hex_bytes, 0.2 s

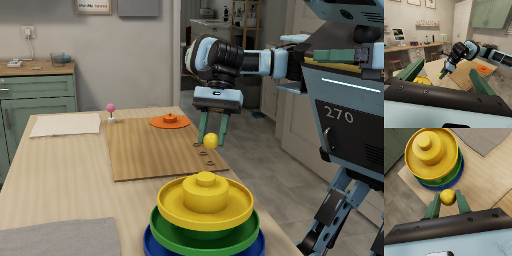R 51 328 849, -16 85 -50, -95 1 32, 36. L 270 124 804, -93 7 37, 37 19 91, 110. Base. Camera 493, 1 33 94, 100 -2 0

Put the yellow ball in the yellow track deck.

98877781C800821801CA6800800800800800800000800800800
